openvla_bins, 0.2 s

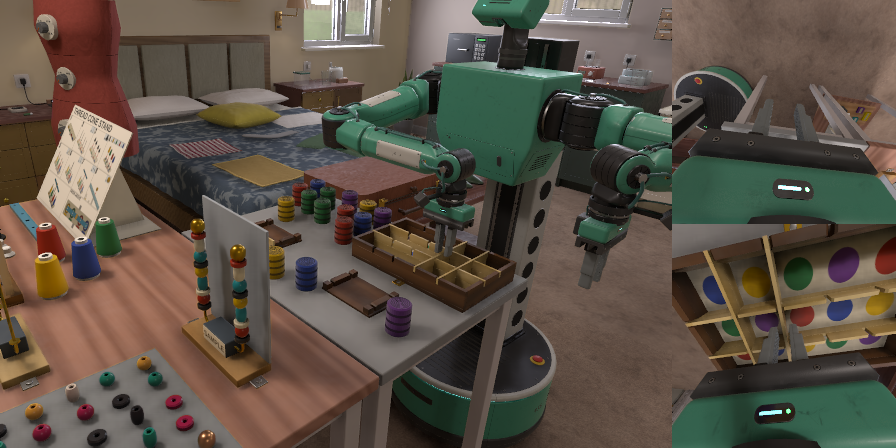R 259 60 1183, -4 92 40, -68 -32 66, 17. L 468 99 905, -4 91 40, -74 25 -63, 32. Base. Camera 591, 4 -91 -41

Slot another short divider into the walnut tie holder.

127 115 121 128 128 128 39 128 128 128 128 128 128 74 128 128 128
